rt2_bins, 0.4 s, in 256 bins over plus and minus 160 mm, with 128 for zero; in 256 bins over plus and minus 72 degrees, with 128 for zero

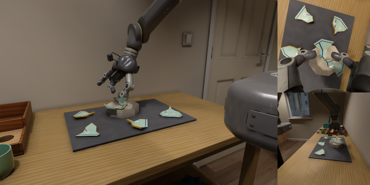R 654 30 105, 10 37 -92, 99 -9 7, 43, tips 0 -34 158, 30 125 157, 0 32 160, -30 124 157. Base. Camera 58 429 299, 72 -64 -25, -67 -75 0

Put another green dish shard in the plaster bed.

0 104 187 121 110 132 175 173 128 128 128 128 128 128 128 128 128 128 128 128 128 128 128
